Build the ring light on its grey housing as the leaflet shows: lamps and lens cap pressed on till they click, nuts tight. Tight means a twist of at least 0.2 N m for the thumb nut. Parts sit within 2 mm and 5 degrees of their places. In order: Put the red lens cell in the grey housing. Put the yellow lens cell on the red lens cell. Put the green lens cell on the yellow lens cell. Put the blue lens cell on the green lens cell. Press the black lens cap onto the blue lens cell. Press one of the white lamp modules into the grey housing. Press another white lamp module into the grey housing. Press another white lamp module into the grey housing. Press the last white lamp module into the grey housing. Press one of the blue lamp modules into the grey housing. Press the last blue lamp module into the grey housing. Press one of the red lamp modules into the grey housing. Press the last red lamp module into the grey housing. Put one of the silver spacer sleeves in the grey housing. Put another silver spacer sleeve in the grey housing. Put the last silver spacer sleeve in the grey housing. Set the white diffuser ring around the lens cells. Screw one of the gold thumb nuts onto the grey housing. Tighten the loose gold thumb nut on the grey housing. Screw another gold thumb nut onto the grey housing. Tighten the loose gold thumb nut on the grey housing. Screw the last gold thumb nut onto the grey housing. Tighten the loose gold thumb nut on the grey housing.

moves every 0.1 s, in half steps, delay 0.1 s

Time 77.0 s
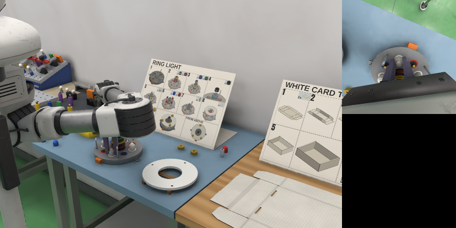C523 R444662545500600500401500511020e475591461

R499500498
R499498498
hold
hold
R499498498500500500510
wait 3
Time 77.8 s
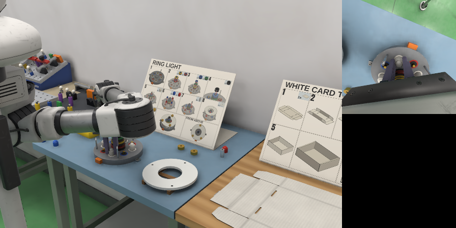C523 R444662545500600501401500511020e475591461

hold
hold
hold
hold
R500482500
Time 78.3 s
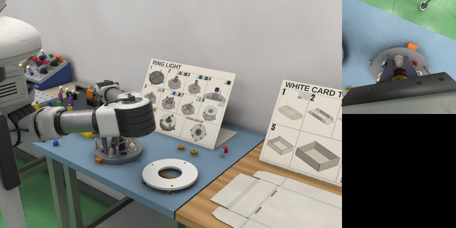C523 R444662545500600500401500511030e475591461

R498460501500500500509
R488436508
R470426515498502501500
R442444531498504501500
